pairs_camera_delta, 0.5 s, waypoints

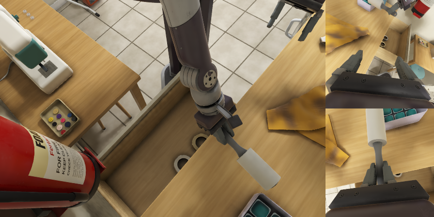R 175 76 619, 43 66 61, -72 66 -21, 22. L 387 -244 689, -40 87 30, -89 -44 11, 94. Camera 1623, -11 -39 -91

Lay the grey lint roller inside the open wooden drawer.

R: position x=-39 y=-29 z=-8 rotation rx=+1.9 ry=+6.7 rz=+14.7 grip=-22 | L: position x=+0 y=+0 z=+0 rotation rx=+0.0 ry=+0.1 rz=+0.0
